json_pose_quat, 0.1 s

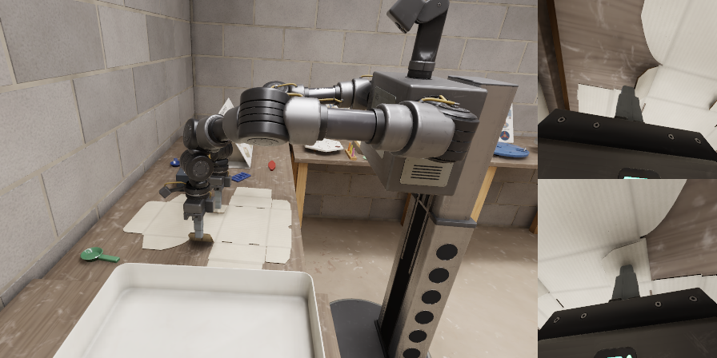R 625 -67 20, 0 11 -99, 0 -99 -11, 0. L 622 189 69, 0 2 -100, 1 -100 -2, 0. Base. Camera 398 924 581, 4 -91 -41, -100 -7 5
{"right": {"position": [0.625, -0.067, 0.020], "rotation": [0.057, -0.998, -0.001, -0.001], "gripper": 0.000}, "left": {"position": [0.622, 0.189, 0.069], "rotation": [0.008, -1.000, -0.005, -0.001], "gripper": 0.000}, "base": [0.000, 0.000, 0.000]}

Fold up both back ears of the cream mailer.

{"right": {"position": [0.624, -0.065, 0.015], "rotation": [0.060, -0.998, -0.002, 0.002]}, "left": {"position": [0.623, 0.149, 0.064], "rotation": [-0.008, -1.000, -0.001, 0.001]}, "base": [0.000, 0.000, -0.001]}
